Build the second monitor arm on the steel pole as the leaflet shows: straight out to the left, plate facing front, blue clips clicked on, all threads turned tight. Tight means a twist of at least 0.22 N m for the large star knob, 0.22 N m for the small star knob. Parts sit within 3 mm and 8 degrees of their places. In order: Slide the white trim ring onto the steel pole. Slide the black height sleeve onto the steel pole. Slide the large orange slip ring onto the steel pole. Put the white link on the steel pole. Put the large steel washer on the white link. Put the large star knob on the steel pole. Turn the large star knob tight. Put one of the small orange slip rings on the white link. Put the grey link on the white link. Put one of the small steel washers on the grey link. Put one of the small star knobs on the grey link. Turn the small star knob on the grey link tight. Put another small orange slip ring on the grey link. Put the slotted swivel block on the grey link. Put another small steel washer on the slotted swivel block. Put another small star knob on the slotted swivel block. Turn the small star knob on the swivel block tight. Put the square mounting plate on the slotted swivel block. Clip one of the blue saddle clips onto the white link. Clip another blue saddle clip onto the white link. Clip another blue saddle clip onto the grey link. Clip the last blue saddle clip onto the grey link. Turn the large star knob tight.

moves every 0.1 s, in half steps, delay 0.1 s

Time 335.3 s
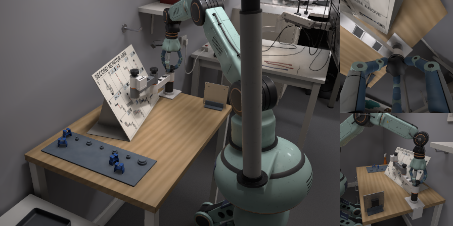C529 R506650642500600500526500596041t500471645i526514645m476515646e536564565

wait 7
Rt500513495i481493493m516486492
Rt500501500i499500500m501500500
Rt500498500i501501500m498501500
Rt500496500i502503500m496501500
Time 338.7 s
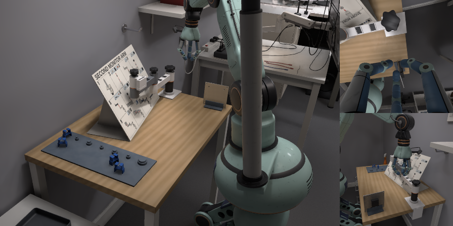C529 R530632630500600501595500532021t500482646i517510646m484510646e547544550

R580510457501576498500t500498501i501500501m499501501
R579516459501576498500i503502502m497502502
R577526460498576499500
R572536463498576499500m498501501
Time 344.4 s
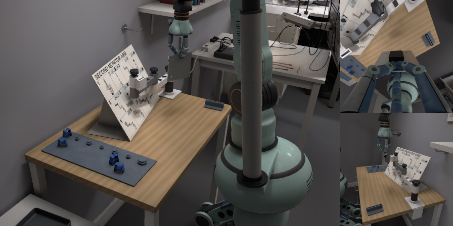C529 R510613579502600501600498506000t500493646i506503646m491506647e554525509

R418484446498464501500
R418486446499464502500
R416488446499464504500
R423490450499466502500
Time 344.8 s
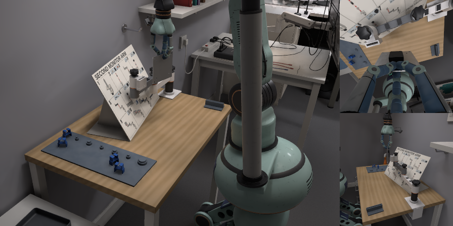C529 R494610568501600501595498530000t500493646i506503646m491506647e553526508

R430492456499468502500
R449500468499478502500
R468508480499486502500
R484514489
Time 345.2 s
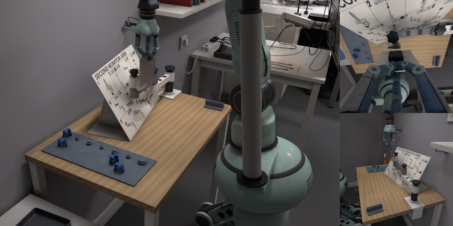C529 R481609560501600501587499548000t500493646i506503646m491506647e549527509

R495514496
R500510500
hold
hold
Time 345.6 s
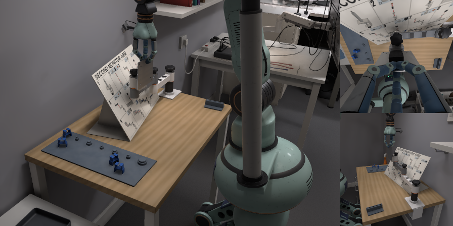C529 R480612559500600501587499550000t500493646i506503646m491506647e548527510

hold
hold
R498500501498502499500
R495502503497506497500
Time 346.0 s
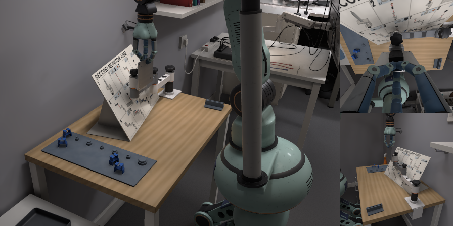C529 R480612559500600501587500549000t500493646i506503646m491506647e548527510

R494502505497506497500
R496502505499504498500
hold
R500500500500502500500
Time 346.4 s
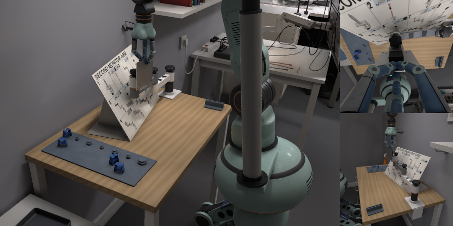C529 R479613560502600499589498546000t500493646i506503646m491506647e546528512

hold
hold
hold
R498500499
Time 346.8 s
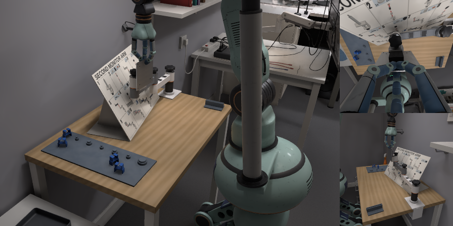C529 R479613560502600499589499546000t500493646i506503646m491506647e546528512

R496502499
R498506499
R500510500
R500510500
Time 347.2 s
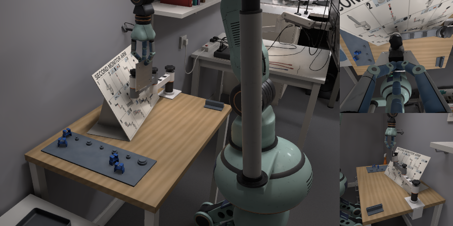C529 R479614560502600499589499546000t500493646i506503646m491506647e545528512

R500510500
hold
hold
hold
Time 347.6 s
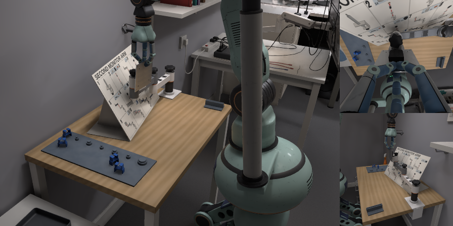C529 R479615559502600499589499546000t500494646i506503645m491506647e545528512

hold
R499498502
R499490502
R499486502
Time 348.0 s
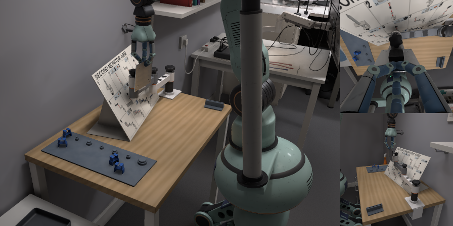C529 R479615560502600499589499546000t500494646i506503645m491506647e545528512

R500486500
hold
R500496500
hold
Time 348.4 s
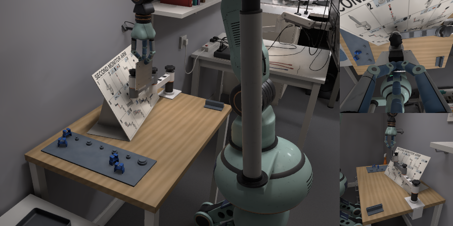C529 R479613560502600499589499546000t500494646i506503645m491506647e545528512

hold
hold
R498500501499502496500
R496500501500502494500
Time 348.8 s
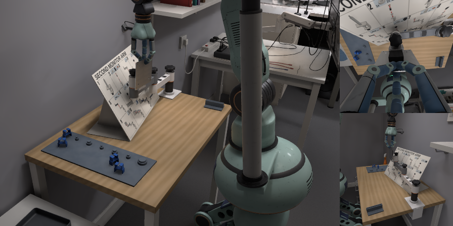C529 R479613560502600499589498546000t500494646i506503645m491506647e545528512

hold
R499498502
R502498501
hold
